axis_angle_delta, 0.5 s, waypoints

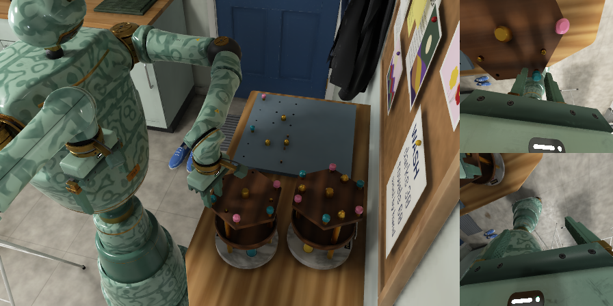R 274 -201 418, 0 0 -100, 0 -100 0, 110. L 425 -27 248, 1 0 -100, -20 -98 0, 34. Base. Camera 744 -541 1016, -32 63 -71, 91 41 -5

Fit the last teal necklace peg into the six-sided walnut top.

right position: 0.0 0.0 0.0
left position: -1.4 6.7 2.7; rotation: 0.00 -0.03 1.00 4.6
base: 0.0 0.0 0.0
